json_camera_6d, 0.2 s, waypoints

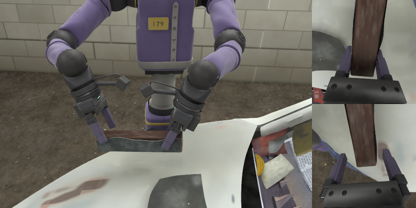R -120 64 701, 39 87 29, -13 36 -92, 68. L 28 84 685, -41 83 38, 14 -36 92, 40. Camera 1514, 0 -85 -53
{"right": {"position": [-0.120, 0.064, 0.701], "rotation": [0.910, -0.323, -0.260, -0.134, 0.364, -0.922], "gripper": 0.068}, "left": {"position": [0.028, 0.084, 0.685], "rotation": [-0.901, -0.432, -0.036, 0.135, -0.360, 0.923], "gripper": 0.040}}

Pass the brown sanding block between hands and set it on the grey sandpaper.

{"right": {"position": [-0.140, 0.009, 0.707], "rotation": [0.909, -0.323, -0.263, -0.138, 0.363, -0.921], "gripper": 0.068}, "left": {"position": [0.040, 0.084, 0.680], "rotation": [-0.911, -0.370, -0.179, -0.034, -0.366, 0.930], "gripper": 0.030}}
